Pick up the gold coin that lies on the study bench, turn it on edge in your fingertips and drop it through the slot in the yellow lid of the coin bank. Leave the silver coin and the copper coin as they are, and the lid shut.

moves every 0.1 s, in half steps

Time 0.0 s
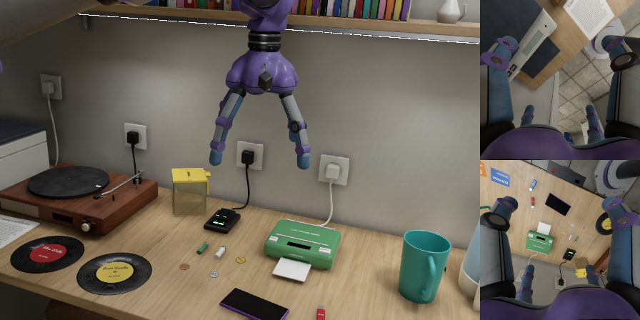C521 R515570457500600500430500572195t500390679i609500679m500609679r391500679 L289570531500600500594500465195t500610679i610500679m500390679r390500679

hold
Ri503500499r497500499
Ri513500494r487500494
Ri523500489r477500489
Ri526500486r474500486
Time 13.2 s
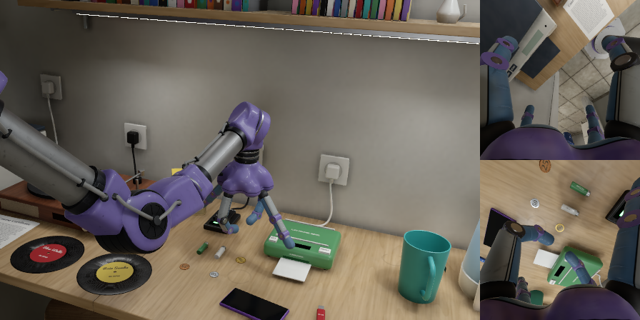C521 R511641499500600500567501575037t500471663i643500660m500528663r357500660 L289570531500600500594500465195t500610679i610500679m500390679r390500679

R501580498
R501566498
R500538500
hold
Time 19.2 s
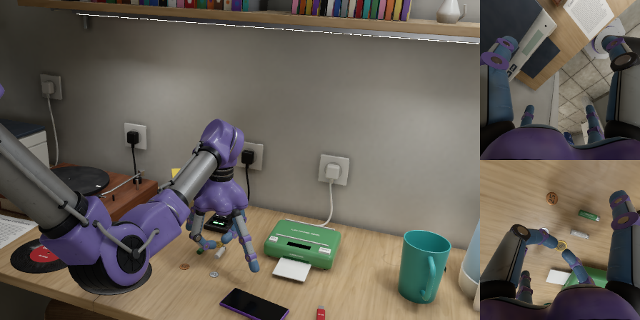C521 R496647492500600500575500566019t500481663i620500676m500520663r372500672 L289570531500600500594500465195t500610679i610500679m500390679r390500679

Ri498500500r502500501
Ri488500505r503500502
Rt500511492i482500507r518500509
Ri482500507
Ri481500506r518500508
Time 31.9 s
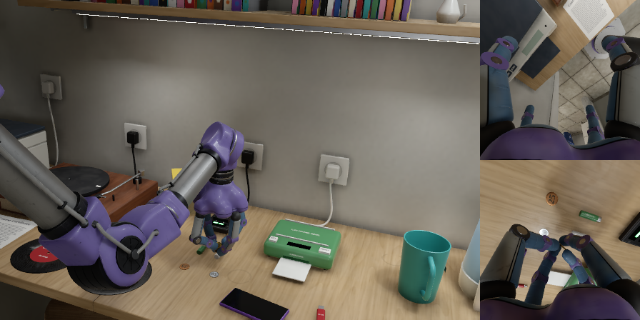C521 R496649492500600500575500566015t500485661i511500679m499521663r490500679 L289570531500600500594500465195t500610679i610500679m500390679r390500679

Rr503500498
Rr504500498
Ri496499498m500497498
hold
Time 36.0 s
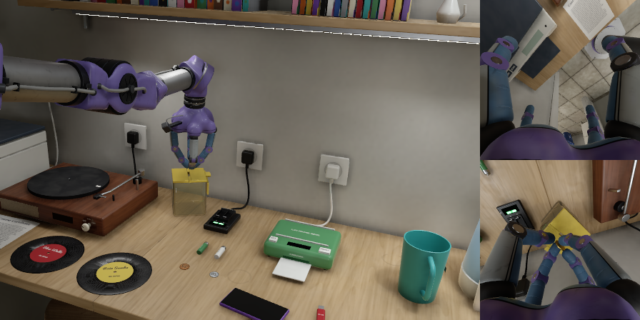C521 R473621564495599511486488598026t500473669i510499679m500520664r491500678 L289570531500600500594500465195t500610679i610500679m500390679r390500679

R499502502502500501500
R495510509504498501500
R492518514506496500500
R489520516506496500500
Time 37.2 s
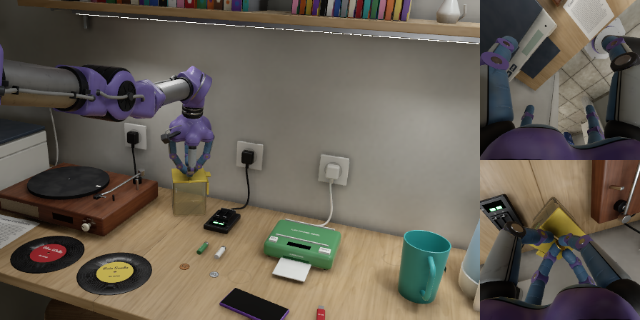C521 R470628568493598518482481597031t500469672i510499679m500520665r491500678 L289570531500600500594500465195t500610679i610500679m500390679r390500679

Rt500495502i502500500m499499501r498500500
Rt500496501
Rt500496501
Rt500497500i502500500m500501501r498500500
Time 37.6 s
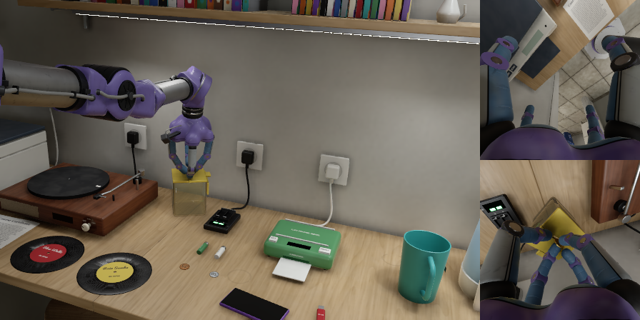C521 R470628568493598518482481597034t500466673i511499679m499519666r490499678 L289570531500600500594500465195t500610679i610500679m500390679r390500679

Rt500497500m500502502
Ri502500500m501502502r498500500
hold
Rt500498501i502500500m500502501r498500500
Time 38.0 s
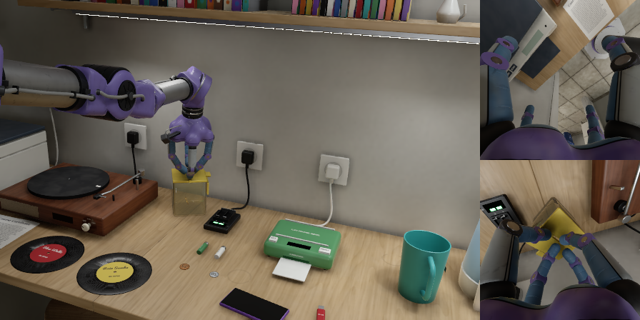C521 R470628568493598518482481597037t500464672i513499678m500521667r488499678 L289570531500600500594500465195t500610679i610500679m500390679r390500679

Rt500499502m500502502
Rt500500502i502500500r498500500
hold
Rt500500501i502500500m500501501r498500500
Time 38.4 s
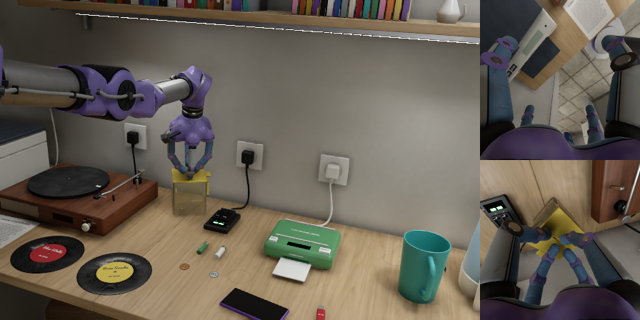C521 R470627568494598518483481597038t500464673i515499678m500523669r486499678 L289570531500600500594500465195t500610679i610500679m500390679r390500679

Rm500501501
Rt500499500i502500500m500501501r498500500
Rt500497500m500501501
Ri502500500m500501501r498500500
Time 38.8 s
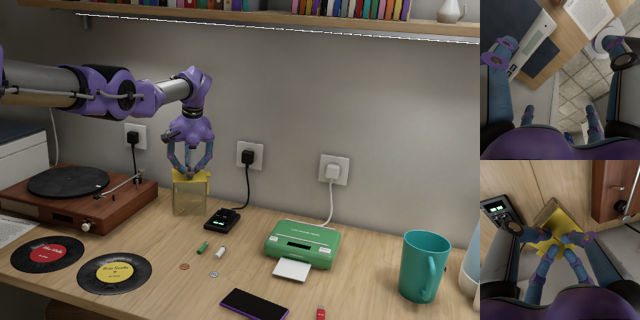C521 R470628568494598518483481597039t500465673i517499678m500524670r484499678 L289570531500600500594500465195t500610679i610500679m500390679r390500679

R500496500t500497500m500501501
R499482498t500498500i502500500m500501501r498500500
R498474491t500498501m500498500
R493472479t500499502i502501500m500498500r498500500
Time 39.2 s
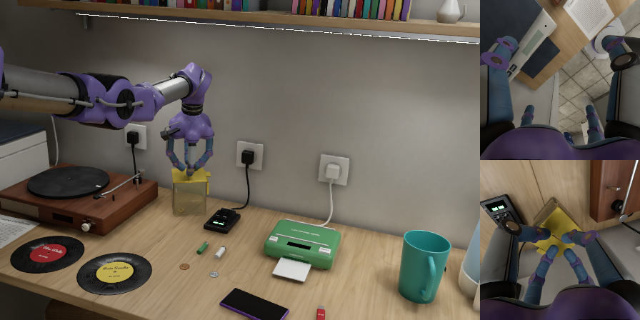C521 R470625568494598518483481597043t500462673i519499678m500525671r482499678 L289570531500600500594500465195t500610679i610500679m500390679r390500679

R490478468t500500502i502501500r498500501
R487486457t500499502i502501501m500498500r497501501
R483492448t500498502i502500501
R487498457t500497502m500498500r497500501
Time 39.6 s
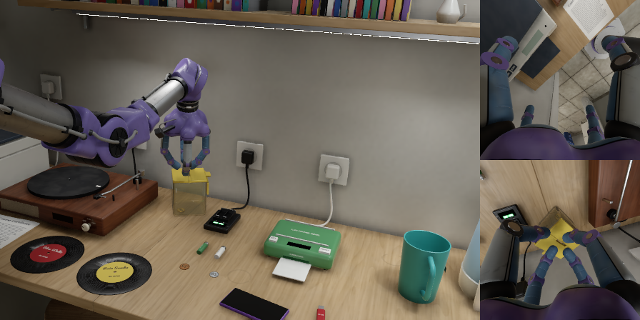C521 R467621558494598519483480596042t500460676i521500679m500522671r479500678 L289570531500600500594500465195t500610679i610500679m500390679r390500679

Rt500497502i501500500
R501500498t500497502m500498500r499500500
Rt500497502
Rm500498500
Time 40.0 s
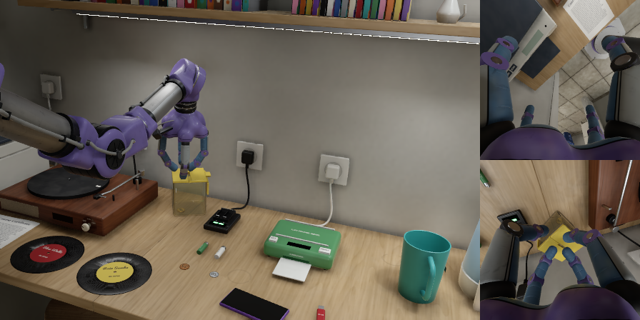C521 R467621556494598519483481597044t500456678i522500679m500520671r478500679 L289570531500600500594500465195t500610679i610500679m500390679r390500679

hold
R499500489t500509495i551500509m500509492r449500509
R493496459t500517484i621500481r379500482
R487494428t500514485
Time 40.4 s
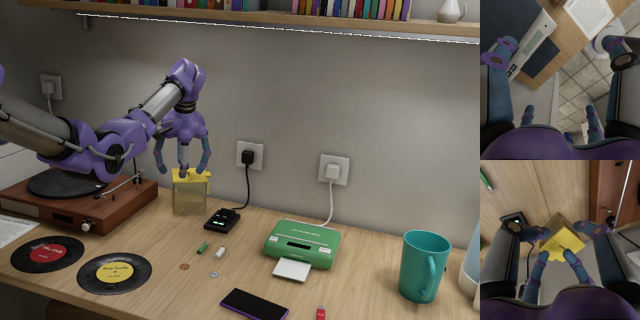C521 R466620553494598519483481597039t500465672i576500688m500524665r423500689 L289570531500600500594500465195t500610679i610500679m500390679r390500679

R484496415
R484496417i521500486r479500485
R485496425t500501500i509500493r492500493
R489496441t500500499r495500495
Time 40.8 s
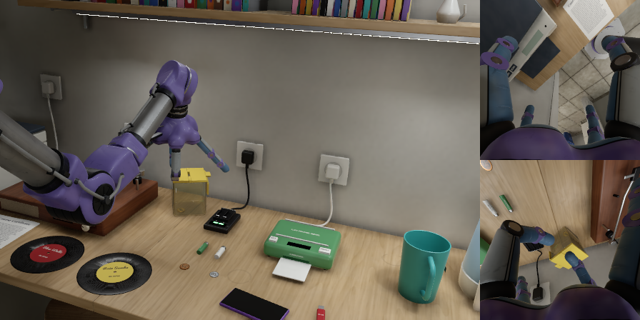C521 R463619535494598520483480596036t500472663i644500660m500528663r357500660 L289570531500600500594500465195t500610679i610500679m500390679r390500679

R495498467
hold
Rt500499500
hold
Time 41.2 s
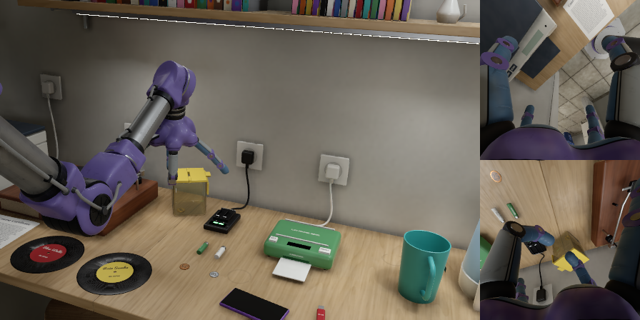C521 R462619531494598519482480596036t500472662i646500658m500528663r354500658 L289570531500600500594500465195t500610679i610500679m500390679r390500679

hold
hold
hold
hold
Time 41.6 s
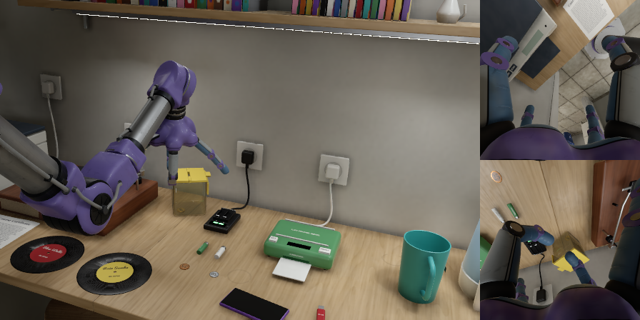C521 R462619531493598518482481597037t500471663i646500658m500528663r354500657 L289570531500600500594500465195t500610679i610500679m500390679r390500679

hold
hold
hold
hold
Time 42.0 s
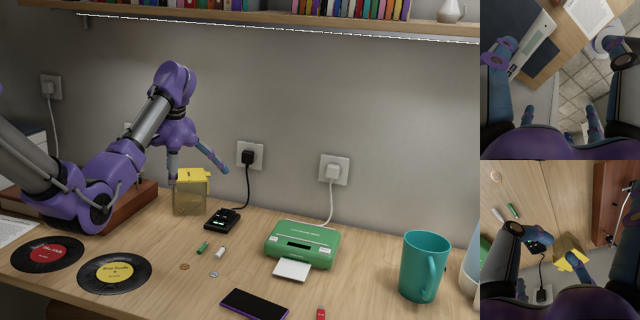C521 R462619531493598518482481597037t500471663i646500658m500528663r354500657 L289570531500600500594500465195t500610679i610500679m500390679r390500679

done
